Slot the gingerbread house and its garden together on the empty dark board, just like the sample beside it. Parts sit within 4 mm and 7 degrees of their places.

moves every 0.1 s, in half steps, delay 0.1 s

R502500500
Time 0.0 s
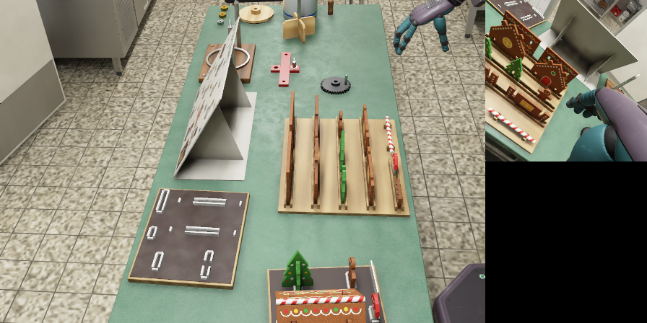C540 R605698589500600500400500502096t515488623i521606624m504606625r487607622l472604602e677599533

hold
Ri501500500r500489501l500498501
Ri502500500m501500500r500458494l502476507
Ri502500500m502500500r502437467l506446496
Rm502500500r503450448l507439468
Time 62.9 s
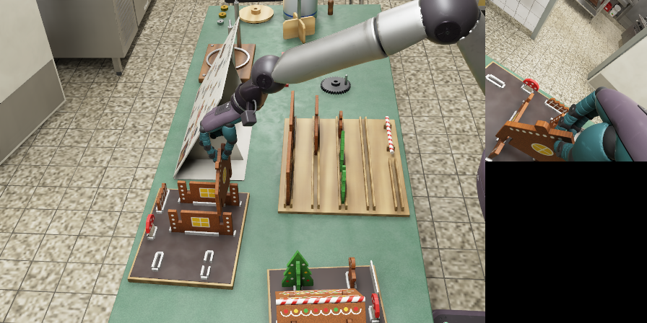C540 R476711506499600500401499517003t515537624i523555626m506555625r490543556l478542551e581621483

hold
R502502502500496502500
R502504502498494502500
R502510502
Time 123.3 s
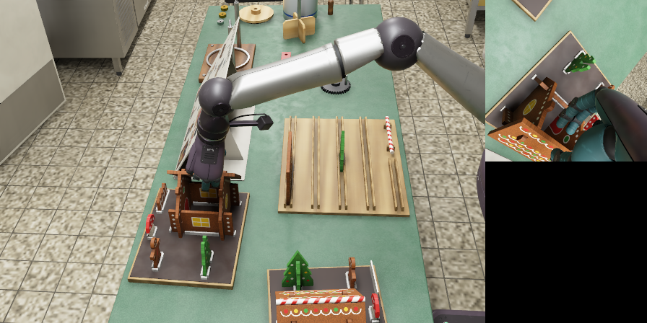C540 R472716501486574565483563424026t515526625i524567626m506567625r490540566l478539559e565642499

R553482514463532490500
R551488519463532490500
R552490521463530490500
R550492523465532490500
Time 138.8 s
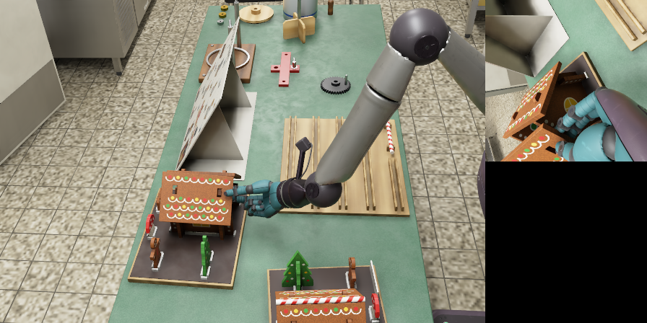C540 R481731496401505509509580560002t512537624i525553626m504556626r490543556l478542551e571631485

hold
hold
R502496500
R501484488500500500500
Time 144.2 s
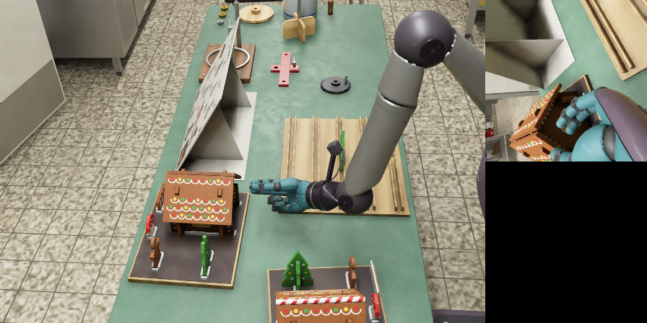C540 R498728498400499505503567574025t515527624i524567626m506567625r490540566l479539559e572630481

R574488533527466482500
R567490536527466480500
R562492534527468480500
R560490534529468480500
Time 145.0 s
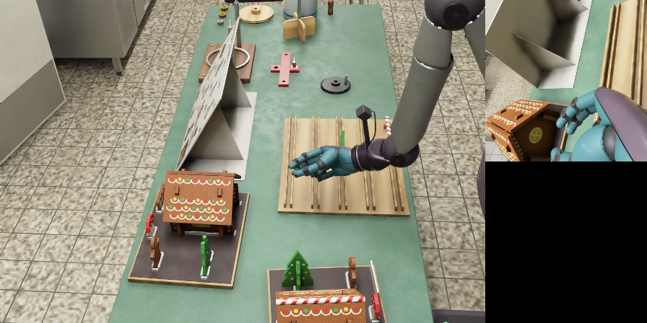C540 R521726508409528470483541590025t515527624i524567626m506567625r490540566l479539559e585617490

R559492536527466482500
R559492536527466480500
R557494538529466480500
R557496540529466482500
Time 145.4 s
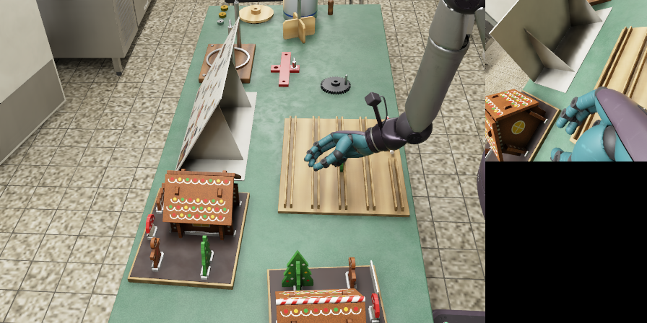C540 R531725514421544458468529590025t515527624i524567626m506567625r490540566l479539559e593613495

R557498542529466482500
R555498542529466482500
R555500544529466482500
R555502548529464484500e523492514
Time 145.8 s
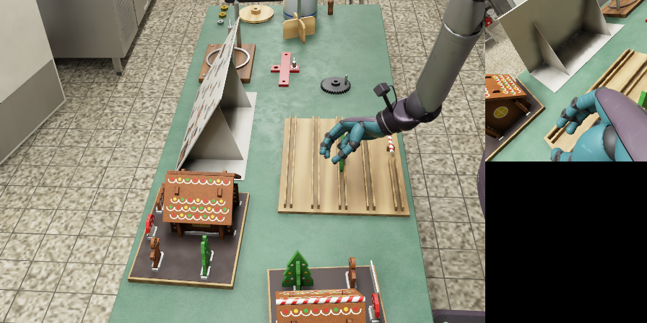C540 R541726521436560452453518586025t515527624i524567626m506567625r490540566l479539559e601609498

R558506552529464484500
R556508554529464484500
R556510558529466484500
R556512560529466484500
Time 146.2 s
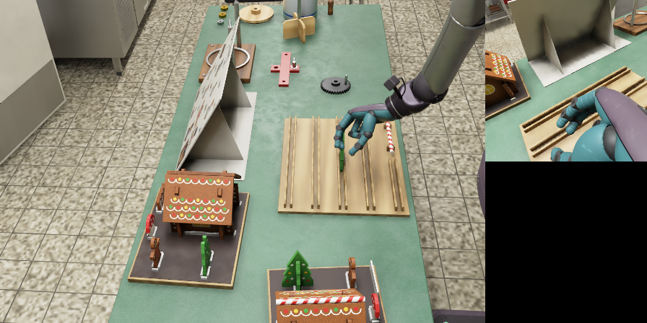C540 R551727530453574452437509577025t515527624i524567626m506567625r490540566l479539559e604608501

R556516564529464486500
R555520570529464486500
R555522574529464488500
R556526580529464488500
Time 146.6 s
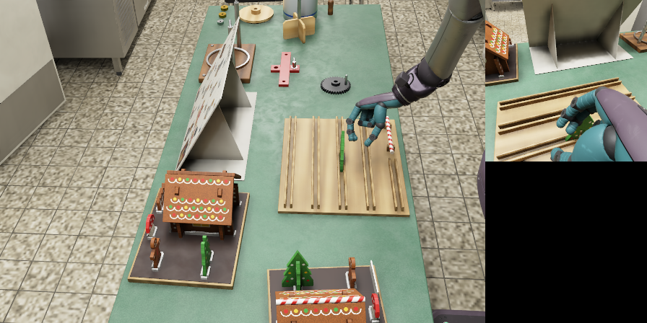C540 R562731542470585458422503563025t515527624i524567626m506567625r490540566l479539559e604610506

R556530586529464490500
R556534590529464490500
R556536594530464492500
R556536594530464492500
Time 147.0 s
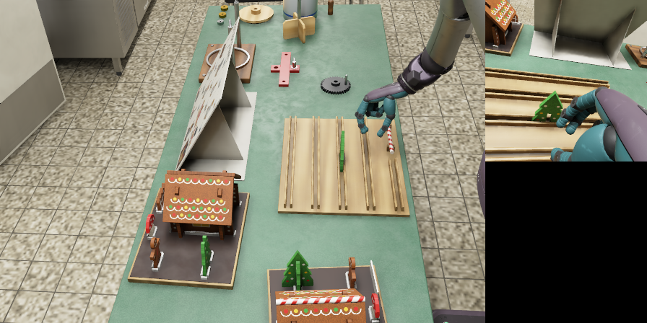C540 R572737557484594469410499544025t515527624i524567626m506567625r490540566l479539559e601615516

R559536596530464492500
R556536594530464492500
R556538592529464490500
R549540579524468492500
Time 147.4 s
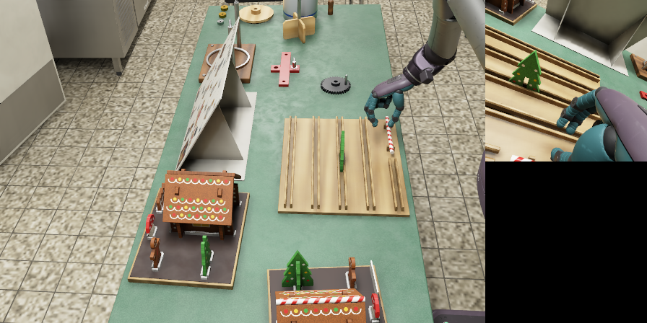C540 R582743575494598483403498523025t515527624i524567626m506567625r490540566l479539559e599624527

R536546554518478495500
R520540529510488497500
R509526509
R504508502
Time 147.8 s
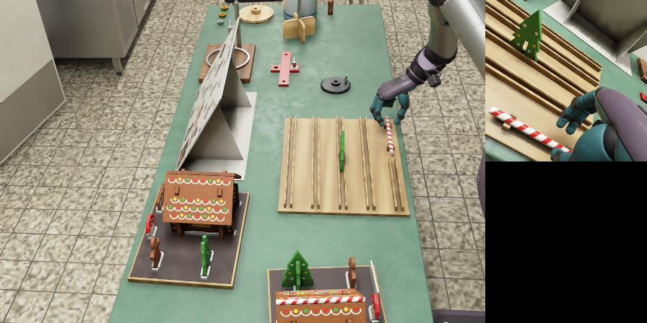C540 R588751584499600492400500510025t515527624i524567626m506567625r490540566l479539559e598632536

hold
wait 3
R500498496
hold
hold
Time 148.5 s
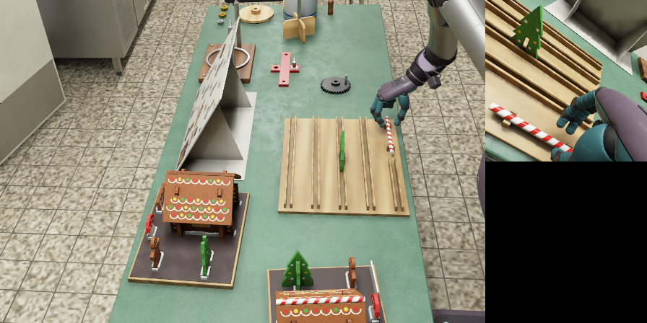C540 R588752584499600493400500510025t515527624i524567626m506567625r490540566l479539559e598632537

hold
R501500490
R503500484
R501500484
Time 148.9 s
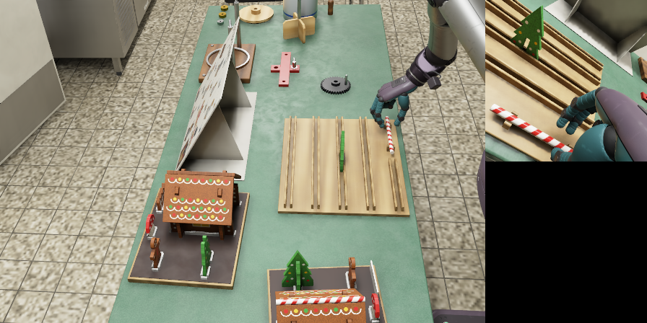C540 R588752584499600493401500510025t515527624i524567626m506567625r490540566l479539559e598632537

hold
hold
hold
R502506498t500504500i500494500m500496500
R502512498
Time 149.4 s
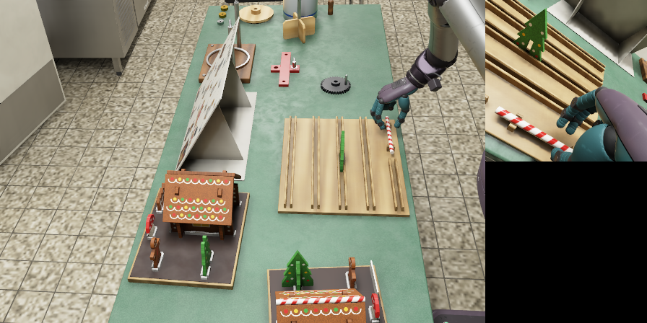C540 R588752582499600493401500510025t515527624i524567626m506567625r490540566l479539559e598632536

R502518498t500504500i500494499m500496500
R502520498t500504500i499494499m500496500
R502518498i500495500m500496500
R502514498t500504500m500495500
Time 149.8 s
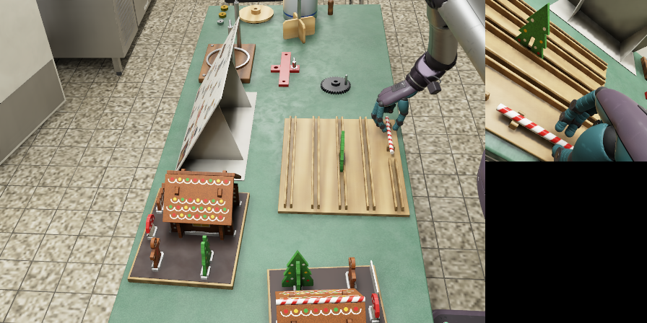C540 R588754582499600493400500510014t515532624i524560625m506562625r490540566l479539559e598633537

Rt500504500i500496500m500495500
Rt500504500i500495500m500495500
Rt500499500i499500500m500498500
Rt500505499i499497499m500498499
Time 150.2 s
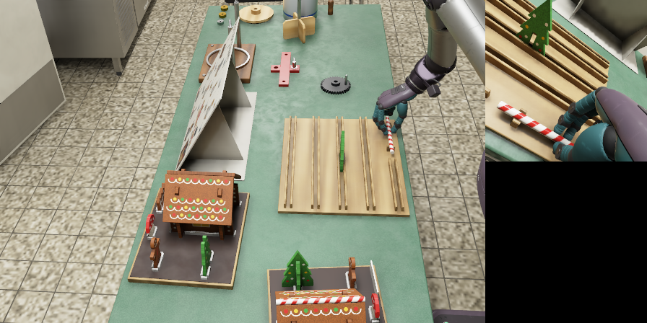C540 R588756582499600493400500510007t515535625i524556626m506557626r490540566l479539559e598635538

Rt501511496i498495497m500496497r500500497l500501498
Rt501515495i499493497m499494497l501500497
Rr500500497l501500497
R502498498i499492497m499493497r500500497l501500497
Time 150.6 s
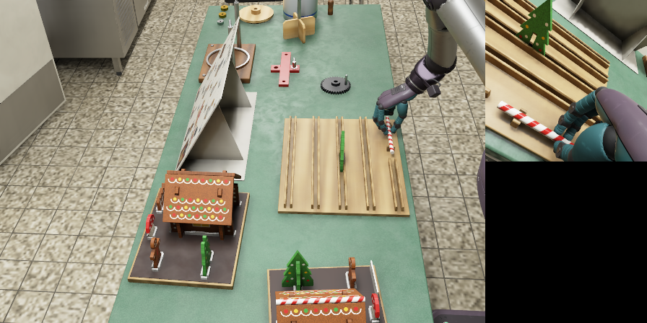C540 R588756582499600493400500510005t515536624i524556625m506556625r490540563l479539557e597635538

R502492498r500500497
R502482498r500500497l500500498
R502464498i498493498m500494497r500500497l500500498
R502452498
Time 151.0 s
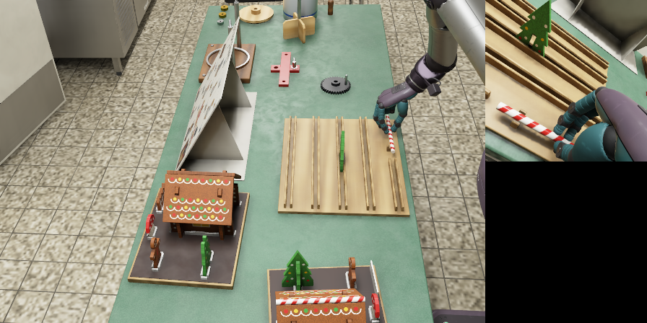C540 R588755582499600493401500510004t515536624i524555625m506556625r490540560l479539554e598634538

R500460498r500501498l500501498
hold
hold
Rr499501499l500501499
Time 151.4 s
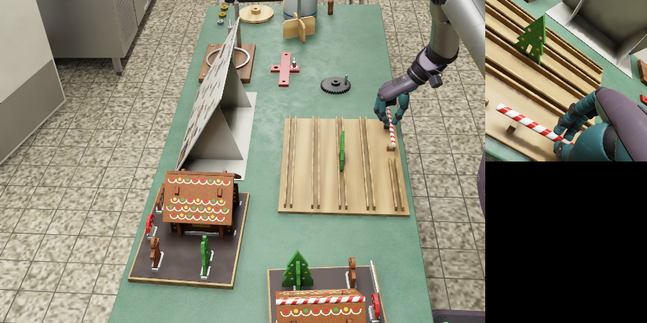C540 R588749582499600493401500510004t515536624i524555625m506556625r490541558l479540552e598630534

hold
R502494498
R500476496r500501499l500501499
R493454488500502500500
R476432470500508500500
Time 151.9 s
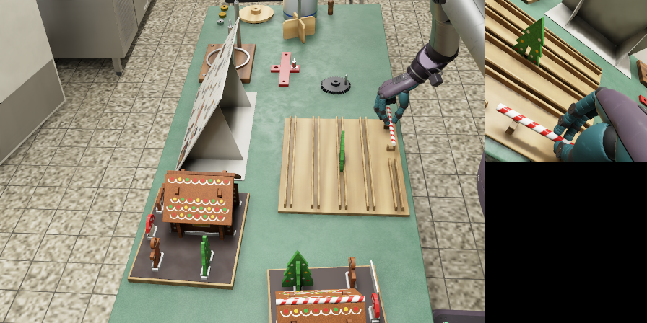C540 R588747582499600493401500510004t515536624i524555625m506556625r490542556l478542551e599629534

R458422447500516500500
R439432424500524500500
R424452407500530500500
R417468399500532500500
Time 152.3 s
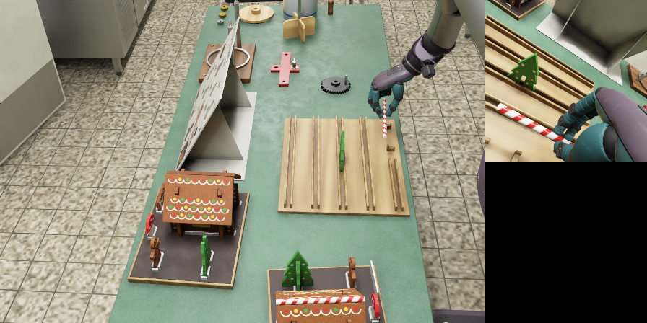C540 R580735573498600493402500520004t515536624i524555625m506556625r490542556l478542551e599619520

R415474396500532500500
R415476398500532500500
R415478396500532500500
R415478398500532500500
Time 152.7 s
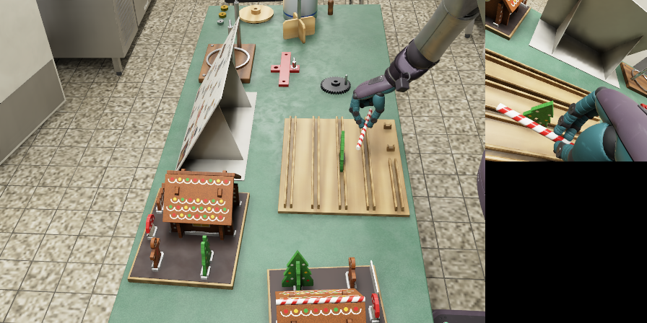C540 R564731555497600494408500539004t515536624i524555625m506556625r490542556l478542551e602609502

R415478398500532502500
R413476400500532502500
R413476400498534502500
R409476402498534500500
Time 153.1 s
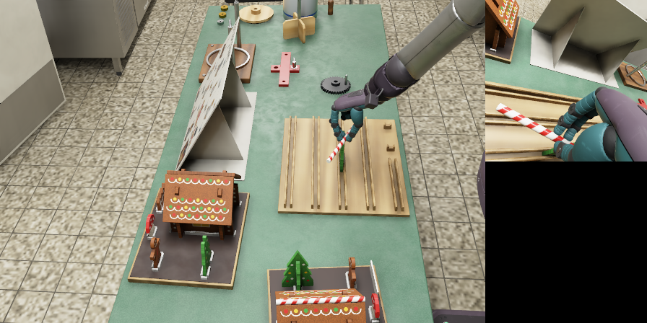C540 R548727538495600494417499556004t515536624i524555625m506556625r490542556l478542551e607605489

R406474408500536500500
R400472417500538500500
R396470421500540500500
R391470429500544500500
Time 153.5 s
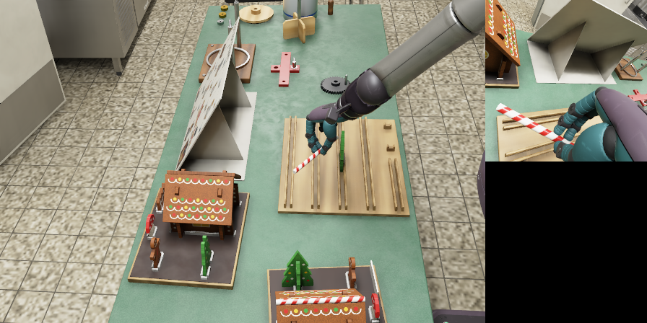C540 R531722522494600495432499573004t515536624i524555625m506556625r490542556l478542551e609604483

R387470435500546500500
R386468448500546502500
R387468458500546502500
R388468469500546502500
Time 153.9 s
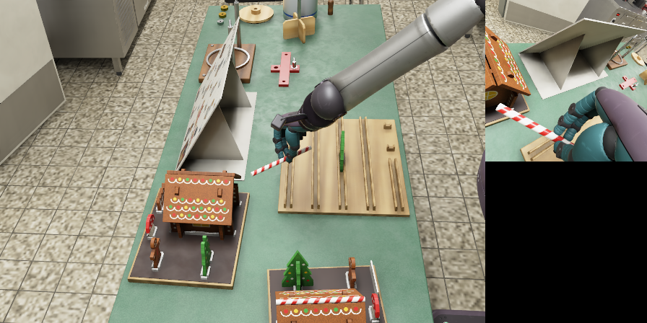C540 R511717511492600497454499589004t515536624i524555625m506556625r490542556l478542551e599608480

R388468479498546500500
R387468488498546500500
R387468494498546502500e404584496
R391470495500546502500e402598497
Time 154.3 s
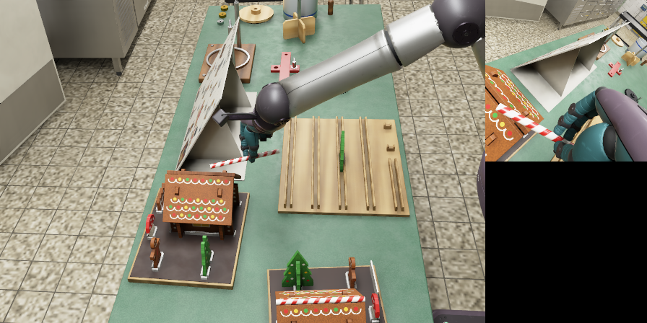C540 R490712508492600498481500598004t515536624i524555625m506556625r490542556l478542551e584618476

R396476497500544502500e400616499
R406502496500540502500e400634501
R418532498500534502500e406650504
R446552498500524502500
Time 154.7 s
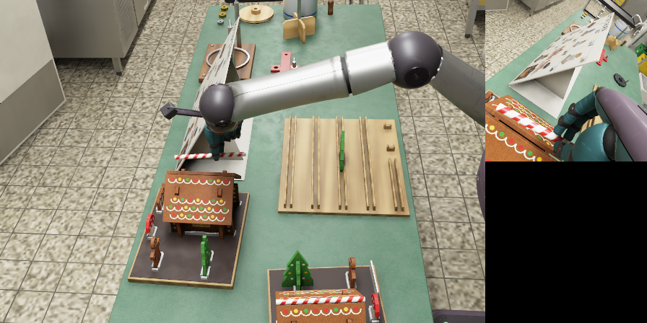C540 R472710507491600501507500600004t515536624i524555625m506556625r490542556l478542551e567637476

R470554500
R490536501
hold
R502504502
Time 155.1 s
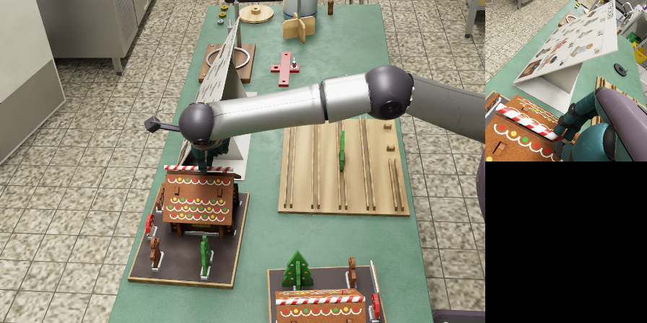C540 R466719507491600502515500599004t515536624i524555625m506556625r490542556l478542551e558654477

hold
hold
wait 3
R504498504500502500500
hold
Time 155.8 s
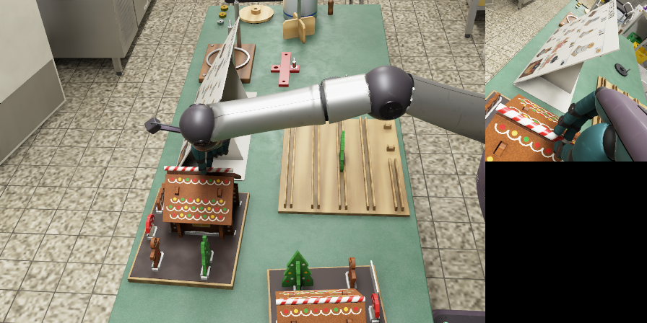C540 R466719507491600502515500599004t515536624i524555625m506556625r490542556l478542551e558654476

hold
hold
R504502504
R504504504
R504508504
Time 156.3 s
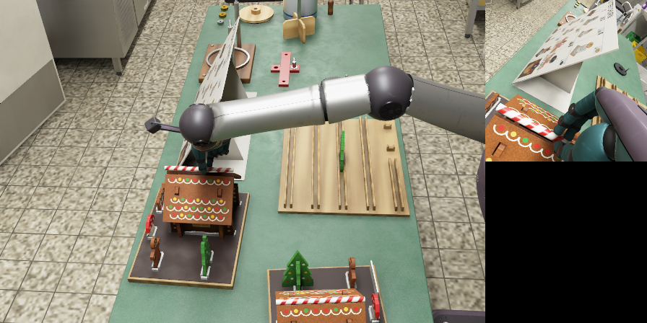C540 R467719507491600502516500599004t515536624i524555625m506556625r490542556l478542551e558654477

R504508502
R504510502
R504508502
R504506502
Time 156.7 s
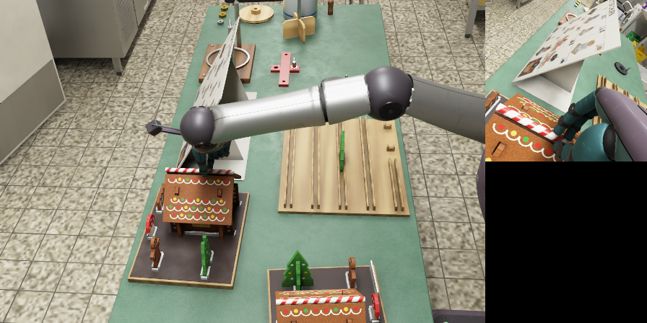C540 R467721507491600502516500599004t515536624i524555625m506556625r490542556l478542551e558654477

hold
hold
R502500500
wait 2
Rt502510497i499494498m500496498r500501500
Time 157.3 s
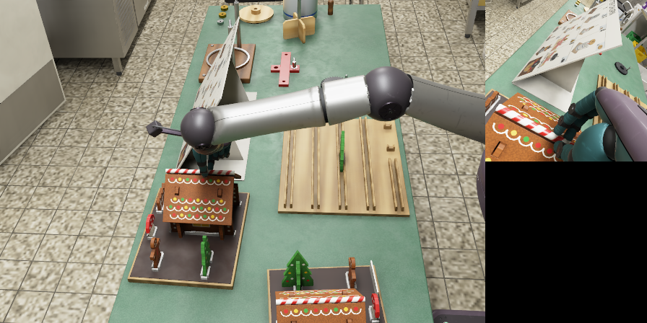C540 R467721507491600502516500599004t515536624i524555625m506556625r490542556l478542551e558655477

Rt501503499i499498499m500498499r500501500
Rt500499500i500501500m500501500r500499500
Rt500497500i500503500m500503500r500499500
Rt500495500i500505500m500505500
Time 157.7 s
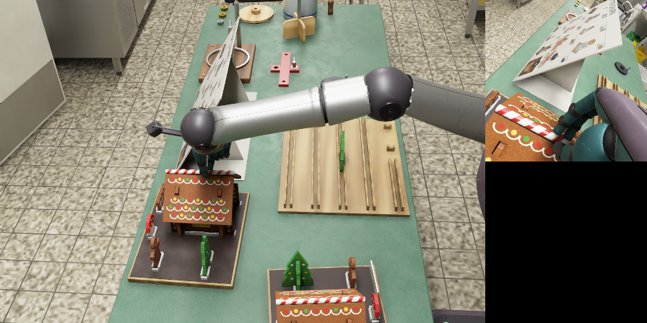C540 R467721507491600502516500599006t515535624i524556626m506557625r490543556l478542550e557655477

Rt500491500i500511500m500510500r500499504l500498503
Rt500494500i500509500m500508500l500499503
Rr500499507l501498506
Rl501499503
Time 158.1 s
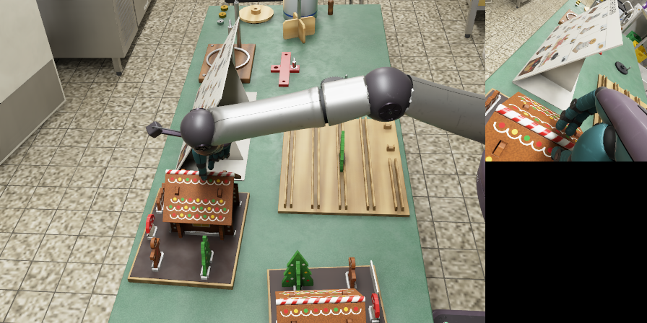C540 R467722507491600502516500599023t515527624i524565625m506566625r490541559l478540553e557655476

Rr500500504
R502496502r500500502l500500502
R504486502r500500502
R506472502
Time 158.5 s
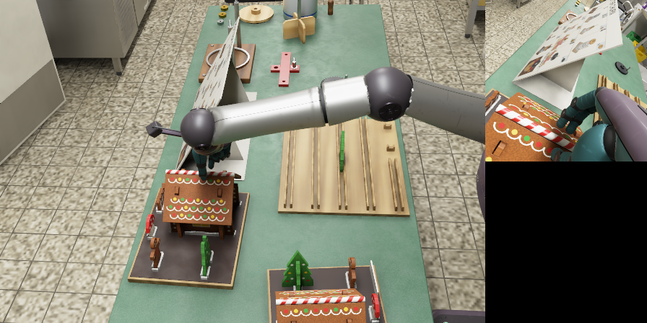C540 R467722507491600502516500599025t515527624i524567625m506567625r490540564l479539556e557655476

R508454501r500500501l500500502
R508444501
R508446501
R506458502l501500501
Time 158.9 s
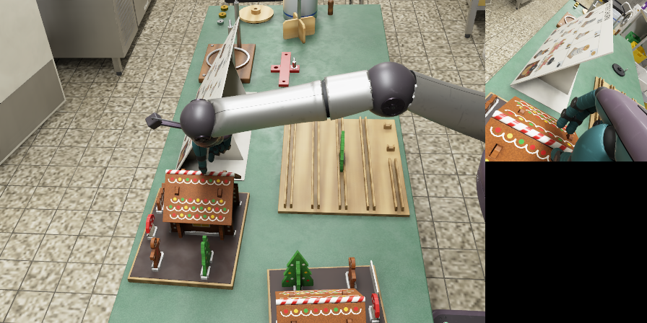C540 R467715507491600502516500599025t515527624i524567625m506567625r490540566l478539559e559652476

R504474502
hold
R504496502
hold
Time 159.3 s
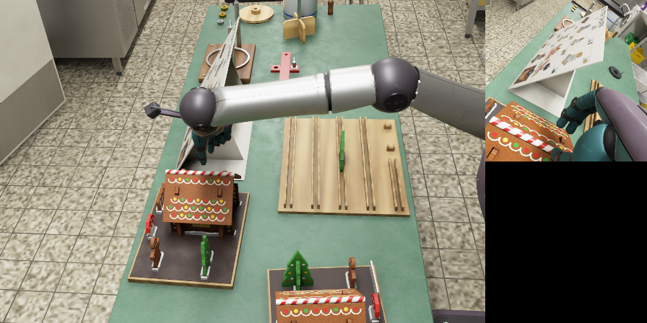C540 R468710507491600502516500599025t515527624i524567625m506567625r490540566l479539560e560650477

hold
hold
Rt500496501i499506501m500496498
Rt500484502i497518502m499484487
Rt500472501i494530500m499477469
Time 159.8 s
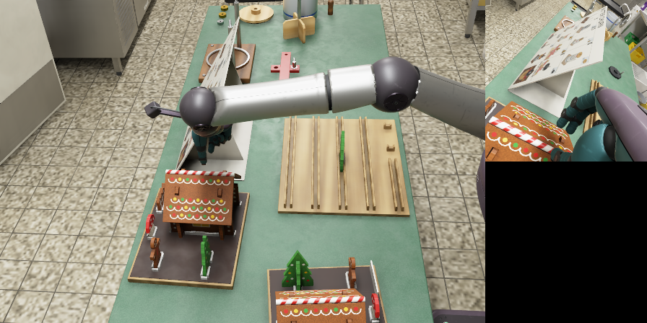C540 R468710507491600502516500599026t515526624i524568626m506566624r490540566l479539560e560650476

Rt500468498i495528498m500482457
Rt500476497i494520496m501493466
Rm501500483
Rm500501494
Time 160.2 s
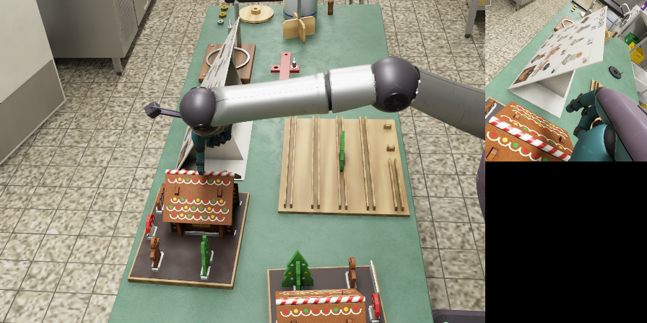C540 R468710507491600502516500599065t515493624i518601625m506543580r490540566l479539560e560650476

hold
Ri500501500
hold
hold
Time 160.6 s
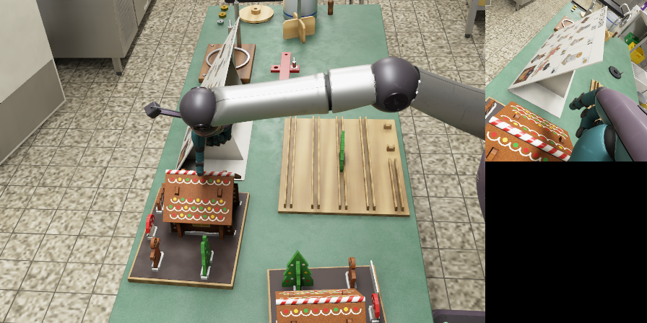C540 R468710507491600502516500599072t515488623i515606623m506544575r490540566l479539560e560650476

hold
R519494509498492500500t500511501i500493502
R539490517496484498500t500516502i500488502
R566482530494472496500t500514501i500488501
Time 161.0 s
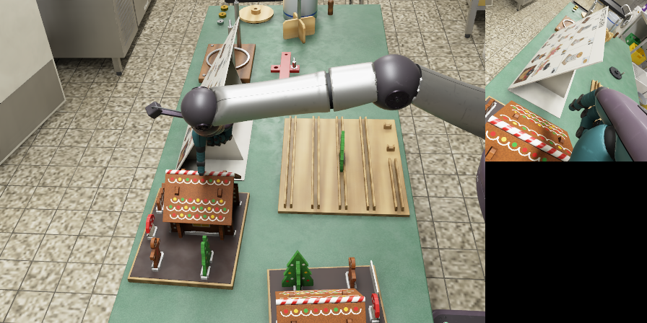C540 R469710508491600501513500599064t515494624i515602625m506544575r490540566l479539560e560648477

R587478536492462497500t500511500i500488500
R599478541492456495500t500510500i500489500
R603478543490454495500t500512500i500488500
R603478543490454495500t500511500i500489500
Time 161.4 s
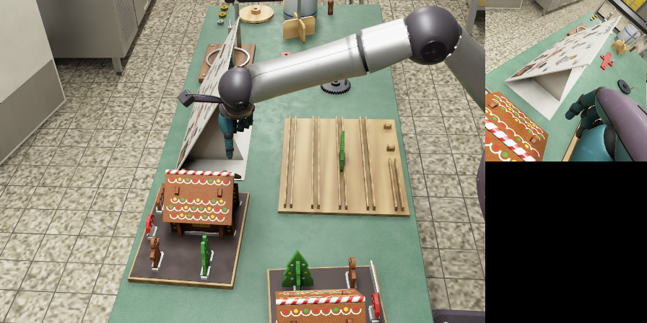C540 R483706513494600495491505599040t515510625i515585626m506544575r490540566l479539560e574628480

R603478545490454495500t500509500i500489500
R603480545490454495500t500509500i500488500
R601484545490454497500t500509500i500494500
R597486546492454499500t500503500i499494500
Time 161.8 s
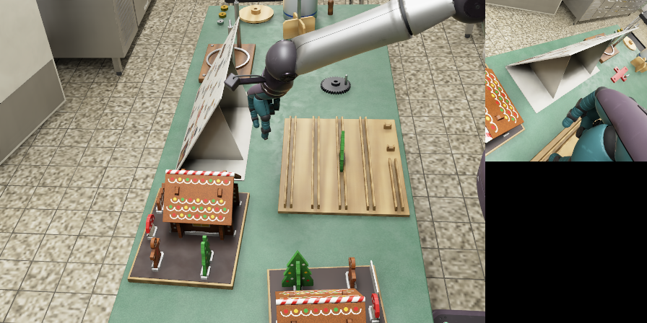C540 R501703520499599487464511593021t515522625i515571626m506544574r490540566l479539560e592613487

R595490548492454499500i499498499
R593496548492452501500t500504499i500493499m500500499r500500499l500500499
R592502550492452501500t500501500i500499500m501500500r499500500l500499500
R588508552492452503500t501506499i501495499m500500499l500500499
